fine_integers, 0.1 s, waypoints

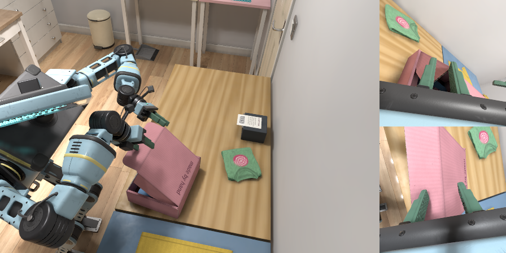R 506 11 1027, 38 37 -85, 91 -1 41, 54. L 535 182 982, 90 -38 -20, -18 -76 63, 24. Base. Camera 769 -619 1813, -11 69 -71, 98 20 4
50570,1112,102668,20387,21955,8626,5434,53545,18235,98234,20094,2982,14121,2440,0,0,0

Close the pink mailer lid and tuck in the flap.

50615,985,102610,20377,21919,8699,5438,54167,20281,97810,20993,2729,13315,2439,-23,-11,-1
